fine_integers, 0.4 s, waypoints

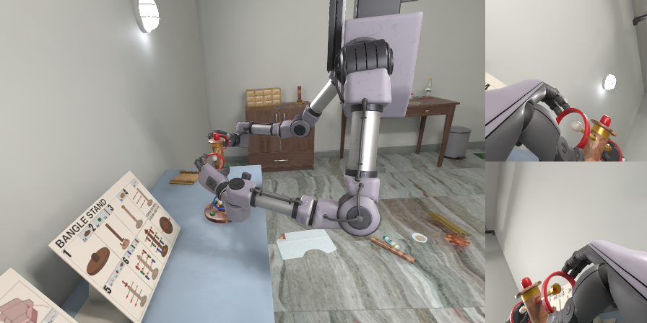R 563 -124 1044, -28 96 -1, 83 25 50, 63, tips 15 5 125, 24 82 126, 5 83 125, -12 43 56, -28 40 50. L 489 127 1041, 27 -96 1, -84 -24 -49, 62, tips 15 -9 124, 24 -86 125, 5 -87 125, -12 -42 56, -28 -40 51. Base. Camera 114 932 1380, 30 -88 -36, -95 -29 -7
56294,-12413,104384,-6541,-16392,-13753,6260,1450,507,12459,2368,8216,12580,500,8318,12536,-1181,4329,5590,-2775,4012,5044,48856,12736,104145,11716,-14973,17682,6219,1514,-939,12412,2406,-8610,12532,500,-8706,12501,-1170,-4208,5586,-2766,-3979,5128,0,0,0

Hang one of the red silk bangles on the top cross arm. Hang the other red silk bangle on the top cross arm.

55205,-8479,103811,-6546,-16390,-13759,4761,1550,1716,12454,2280,7638,12556,500,7743,12498,-1173,4338,5592,-2752,4020,5037,49992,8785,103492,11719,-14986,17664,4725,1608,-2080,12355,2411,-7958,12527,500,-8050,12428,-1157,-4212,5579,-2743,-3987,5121,-2,-14,0
